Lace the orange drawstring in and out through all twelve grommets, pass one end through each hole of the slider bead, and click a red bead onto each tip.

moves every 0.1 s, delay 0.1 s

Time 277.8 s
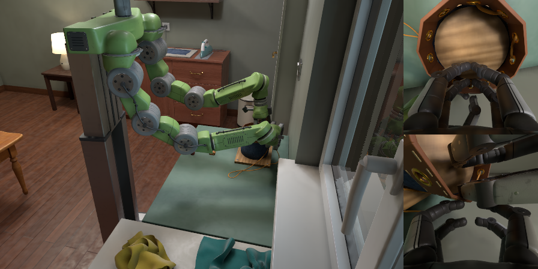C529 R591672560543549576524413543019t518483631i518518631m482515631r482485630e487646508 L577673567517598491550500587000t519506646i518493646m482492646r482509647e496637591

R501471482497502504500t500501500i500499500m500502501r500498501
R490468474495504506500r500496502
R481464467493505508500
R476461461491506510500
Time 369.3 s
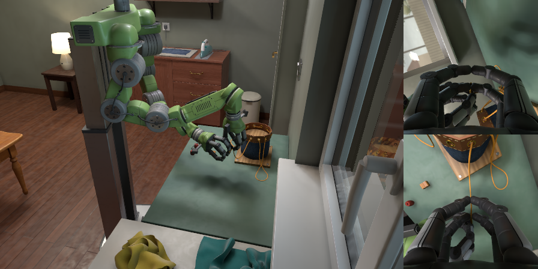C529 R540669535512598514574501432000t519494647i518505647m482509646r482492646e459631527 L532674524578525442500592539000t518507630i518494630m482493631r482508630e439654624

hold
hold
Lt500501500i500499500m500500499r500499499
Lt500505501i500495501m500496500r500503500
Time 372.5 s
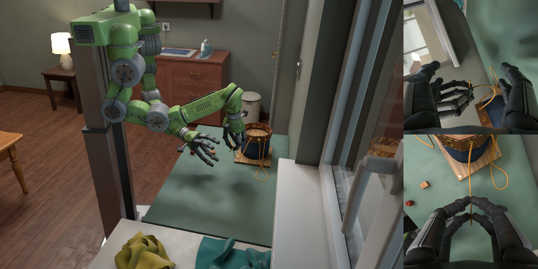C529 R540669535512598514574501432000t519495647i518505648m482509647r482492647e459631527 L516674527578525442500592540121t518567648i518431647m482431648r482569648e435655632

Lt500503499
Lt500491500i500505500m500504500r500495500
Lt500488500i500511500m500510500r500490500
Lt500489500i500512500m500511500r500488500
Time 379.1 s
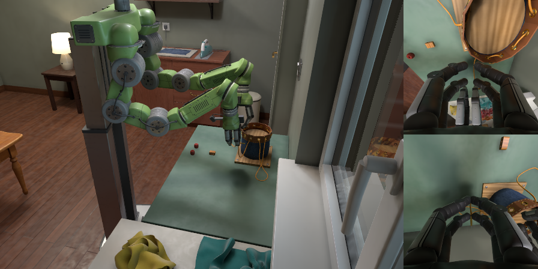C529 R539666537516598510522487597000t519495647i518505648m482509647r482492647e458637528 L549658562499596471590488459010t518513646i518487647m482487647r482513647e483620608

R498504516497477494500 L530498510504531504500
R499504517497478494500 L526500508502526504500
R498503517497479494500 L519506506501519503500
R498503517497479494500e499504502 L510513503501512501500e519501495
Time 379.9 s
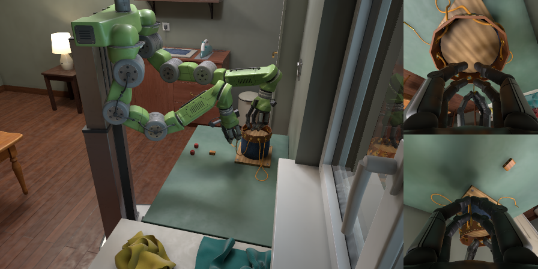C529 R539670550525596514459497591000t519495647i518505648m482509647r482492647e454644530 L565666568475596486550501414010t518513646i518487647m482487647r482513647e507610602

R506508509499494498500 L499509499500500499500
R506509507
R506508506500498499500
R504507505 L498499501
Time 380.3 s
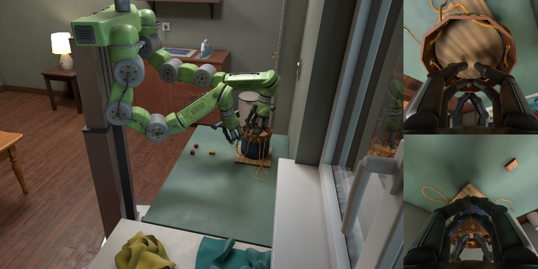C529 R541673554526595516450499587000t519495647i518505648m482509647r482492647e456646531 L565671568476596486550500414010t518513646i518487647m482487647r482513647e507613602

R502503503
hold
R500500500
hold
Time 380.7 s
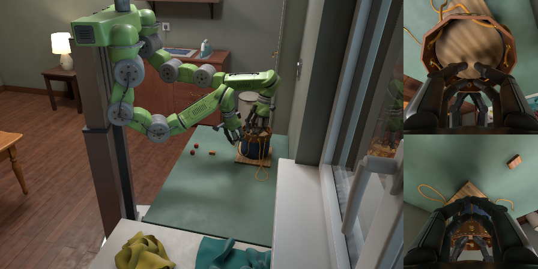C529 R543675555527595516449500586000t519495647i518505648m482509647r482492647e457646531 L565671568476596486550500414010t518513646i518487647m482487647r482513647e506613602

hold
hold
hold
R502498503500501500500
R505497506499501500500 L498500500
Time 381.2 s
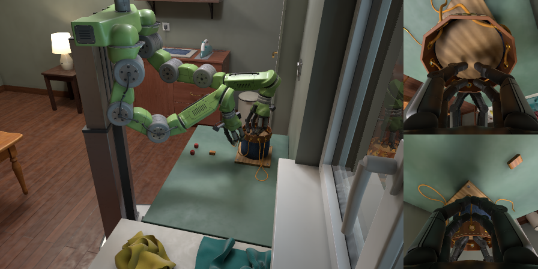C529 R543675555527595516449500586000t519495647i518505648m482509647r482492647e457647531 L565671568476596486550500414010t518513646i518487647m482487647r482513647e506613602

R507496507 L494502499
R508497506 L490505498
R508497505 L488504497
R507497505 L490502496
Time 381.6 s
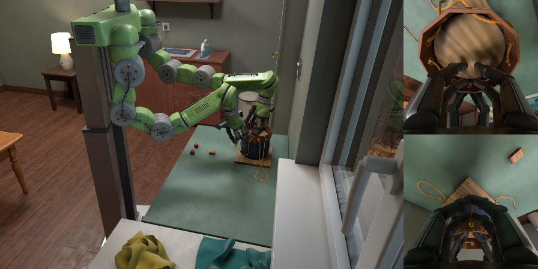C529 R545675557526595515450500587000t519495647i518505648m482509647r482492647e460645533 L564671567476596486550500414010t518513646i518487647m482487647r482513647e505615602

L493501497
Re507506502 Lr500501500
R499499500
L495500498500500500500
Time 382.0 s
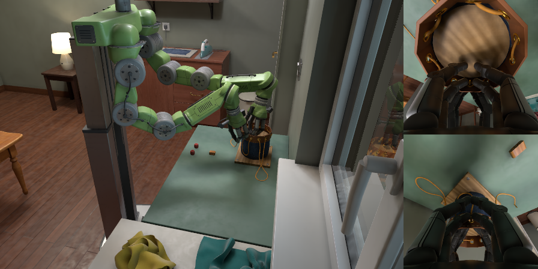C529 R548674559526595515450501587000t519495647i518505648m482508647r482492647e462645533 L561672567476596486551500414010t518513646i518487647m482488646r482512646e503616602

hold
Lm500498501r500502501
Lt500498500i500503500m500501501r500500501
Lt500495500i500505500m500504500r500496500
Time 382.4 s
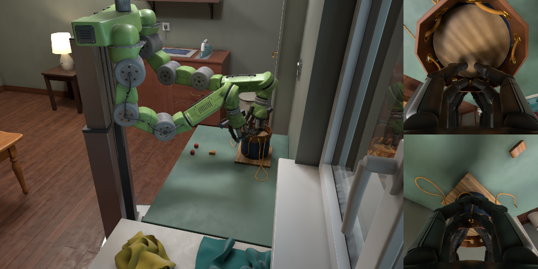C529 R548674559526595515450500587000t519495647i518505648m482509647r482492647e462646534 L561672567476596486551500414010t518513646i518487647m482489646r482512646e503616602

Li500506500m500505500r500495500
Lt500495500i500506500m500505500r500495500
Lt500495500i500505500m500499500r500501500
Lt500498499i500504498m500505498r500495498
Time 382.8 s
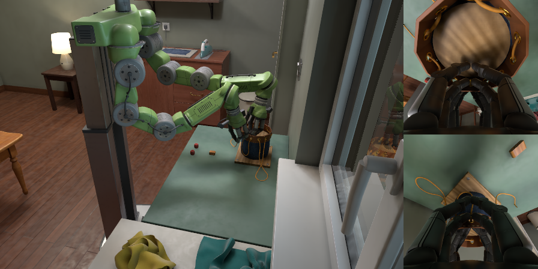C529 R548674559527595515450500587000t519495647i518505648m482509647r482492647e462646533 L561672567476596486551500414000t518508647i518492647m482491647r482509647e503616602

Lt500495497i500509495m500510495r500491495
Lt500499498i500504497m500505498r500495498
Lm500505498
hold
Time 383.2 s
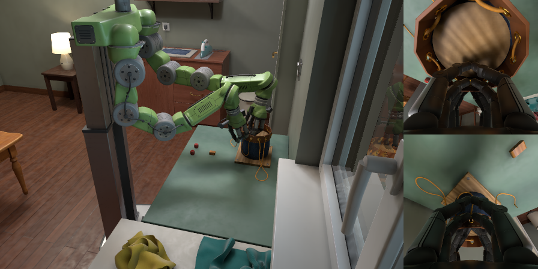C529 R548674559527595515450500587000t519495647i518505648m482509647r482492647e462646533 L561672566476596486551500414000t518507646i518494646m482492647r482508646e503616602

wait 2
Rt500510495i500485492m500487494r500513494
Rt500503497i500494495m500494496r500506496
Rt500494499i500505498m500503499r500497499
Rt500491500i500509499m500506500r500493500
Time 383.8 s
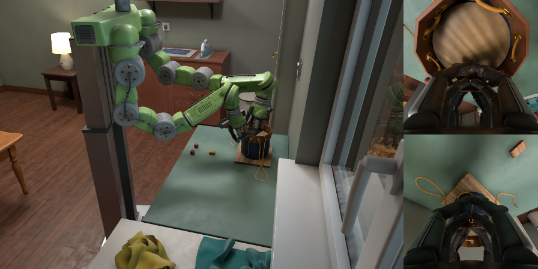C529 R548674559527595515450500587000t519494647i518506647m482509646r482492646e462646533 L561672566476596486551500414000t518507646i518494646m482492647r482508646e503616602

Rm500507501r500493501
Ri500506501m500507501r500493501
Rr500495501
hold
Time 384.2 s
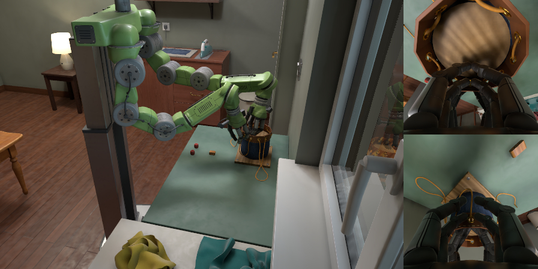C529 R548674559527595515450500587013t519486647i518514646m482515646r482485646e462646534 L561672566476596486551500414000t518507646i518494646m482492647r482508646e503616602

Rm500503500
hold
R498498500m500502501
R496495498
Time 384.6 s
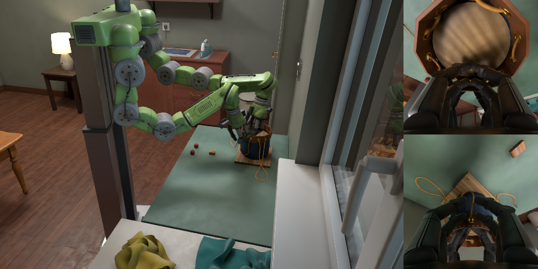C529 R548674559527595515450500587013t519485647i518514647m482517646r482484647e462646534 L561672566476596486551500414000t518507646i518494646m482492647r482508646e503616602

R493492497m500500501r500499500 L499500499
R491488495m500498500r500502500 L502499501
R490485494501502501500 L505498504
R492482493502505502500m500498499 L507497506500499499500
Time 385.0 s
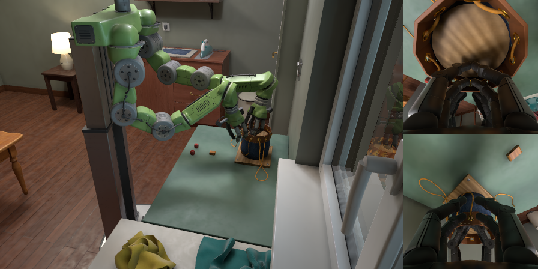C529 R546670557527595515450500587013t519485647i518514647m482517647r482483647e461645533 L562672567476596486551500414000t518507646i518494646m482492647r482508647e504616602

R494483492503509503500e504493498 L506496507501497497500
R498484492505515504500e507492498 L503494507502494494500
R501486492507521506500 L499493506503491491500
R503487492508525507500 L497492506503489489500
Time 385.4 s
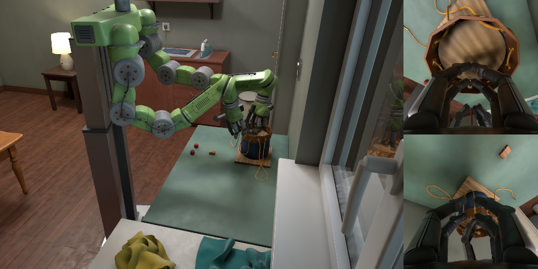C529 R544665554525595516462495592013t519485647i518514647m482515646r482485647e461642532 L564671569480597486554499416000t518507646i518494646m482492647r482508647e503616603

R504489492508527508500 L496493506503489489500
R505489492508527508500 L497491507504489490500
R506490493508528508500 L498491507504489490500
R506491494508528509500 L498491508504489490500
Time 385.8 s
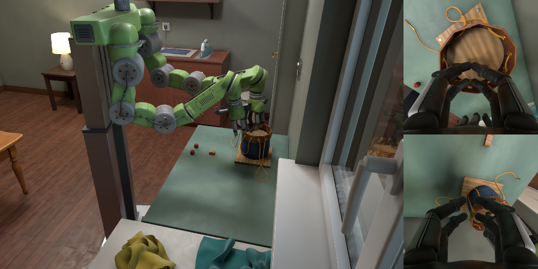C529 R546659551521596519504480598013t519485647i518514647m482515646r482485647e465635531 L564667572500599490568493427000t518507646i518494646m482492647r482508647e495623604

R506491496508528509500 L497490510504489490500
R505491497507528509500 L496488511504489489500
R505491499507528509500 L495487513503489489500
R505492499507528509500 L495485514503489490500
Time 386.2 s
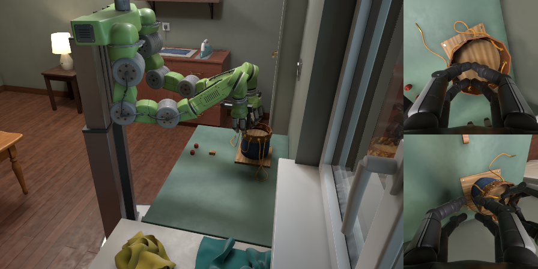C529 R549656549516596522544473586013t519485647i518514647m482515646r482485647e468628530 L564663576516599496577485438000t518507646i518494646m482492647r482508647e487628605

R506492500506529509500 L495483516504489491500e489509503
R506492501506529509500 L496482518504490491500
R506493501506528510500e512489499 L499482520503493493500
R506493502506528510500e514493499 L503481522502496496500
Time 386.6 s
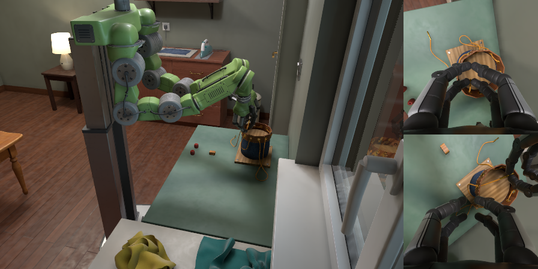C529 R552653549513596525578475558013t519485647i518514647m482515646r482485647e471622529 L563656583529596504582477448000t518507646i518494646m482492647r482508647e482632607

R506493504505528510500 L504483520499497499500
R505494505505528510500 L503487516495495499500
R505494505505528511500 L500493510490490498500
R506493506504528511500e513489501 L495499504484483497500
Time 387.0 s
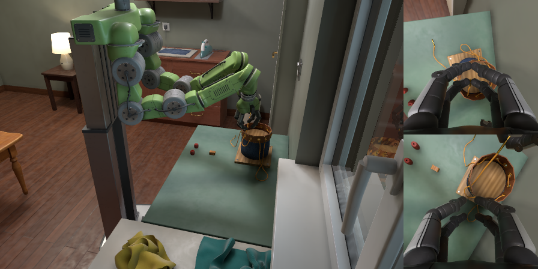C529 R554651550509596527595484526013t519485647i518514647m482515646r482485647e476617529 L564651589531595503584474453000t518507646i518494646m482492647r482508647e481630610

R505494507504528511500e514493502 L492504499479479497500
R505495508504528511500 L491506498476476497500
R506495510504528511500 L492506497474476499500
R506496511503527512500 L491507497473476501500
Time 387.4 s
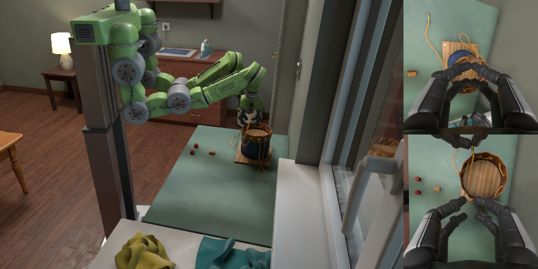C529 R557649554504595531598502481013t519485647i518514647m482515646r482485647e480613530 L562652589538591485592460493000t518507646i518494646m482492647r482508647e476634615

R506496511503527512500e511490503 L491507497473477502500
R506496512502528512500e512493504 L491507497473477504500
R506497513502528512500e511494504 L491507496473478505500
R506496513502528512500e512494504 L492506496472479507500
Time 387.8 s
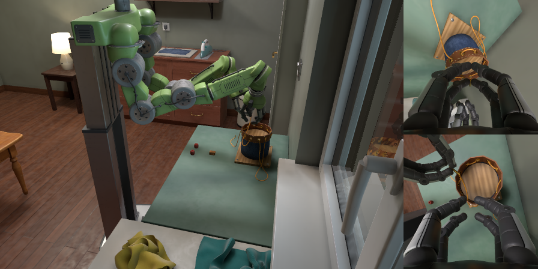C529 R560648559500594533582519446013t519485647i518514647m482515646r482485647e485608531 L559655587543583465588470537000t518507646i518494646m482492647r482508647e467640620

R505497514502527513500e513498505 L491508496472480508500
R506497516501527513500 L491507497472481509500
R506498517501527513500 L491507497471482511500
R506498517501527513500 L492507497470484512500
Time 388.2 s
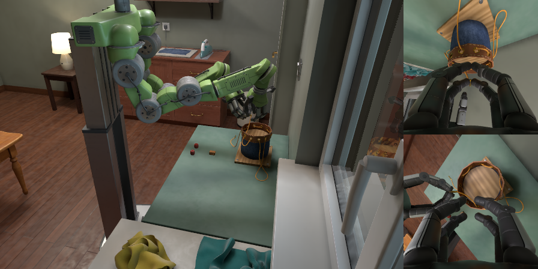C529 R562647564496593536555532423013t519485647i518514647m482515646r482485647e490606533 L556657585547572449576496565000t518507646i518494646m482492647r482508647e457645624

R505499517501526512500 L492508496470485513500
R505499517500524512500 L492508496471486514500
R504501517500522511500 L492507496471488514500
R503504515500518508500 L492506497473491513500
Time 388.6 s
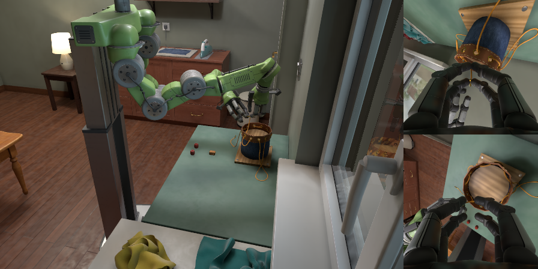C529 R565646572492592539512540409013t519485647i518514647m482515646r482485647e494600536 L553660583548554431554544572000t518507646i518494646m482492647r482508647e449648626

R501508512500512505500 L493506497478493511500
R499511509 L495504498484495508500
R498511506 L496503498490497505500
R498508503500500500500 L498500499495499502500
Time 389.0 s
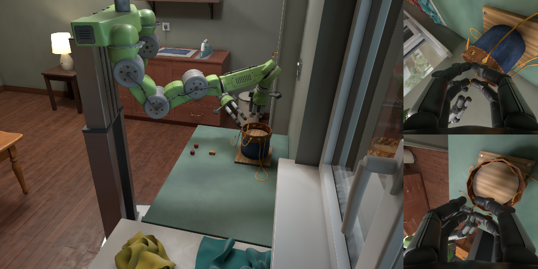C529 R566649577491591540496540408013t519485647i518514647m482515646r482485647e496600538 L551662582548540422541568561000t518507646i518494646m482492647r482508647e445650626

L499499499498500501500
hold
hold
hold
hold
